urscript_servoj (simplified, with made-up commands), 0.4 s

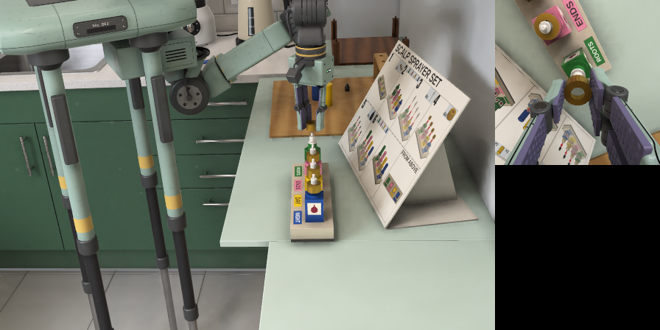R joints 20 118 73 92 -119 -104 -152, 362 -453 1057, 0 0 -100, -52 85 0, 25. Torso joints 603. Base. Camera -245 -1577 1585, 33 83 -44, 91 -40 -7
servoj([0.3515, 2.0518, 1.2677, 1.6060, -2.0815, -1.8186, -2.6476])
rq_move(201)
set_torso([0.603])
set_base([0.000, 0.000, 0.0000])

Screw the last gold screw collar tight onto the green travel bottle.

servoj([0.3457, 2.0312, 1.2807, 1.6381, -2.0652, -1.7962, -2.6588])
rq_move(254)
set_base([0.000, 0.000, 0.0001])
